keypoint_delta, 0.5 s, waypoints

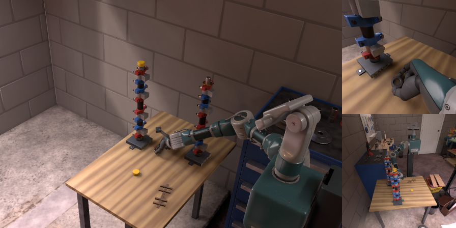R 15 1230 1468, -49 87 10, 19 0 98, 17, tips 15 24 124, 16 68 125, 6 44 68, -10 40 60, -21 39 55. Base. Camera 1248, 4 57 82, 100 -6 0

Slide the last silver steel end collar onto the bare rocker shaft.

R516415471502500513495500484t502518495i502483495m500501496r500501496l500501498 B500500500
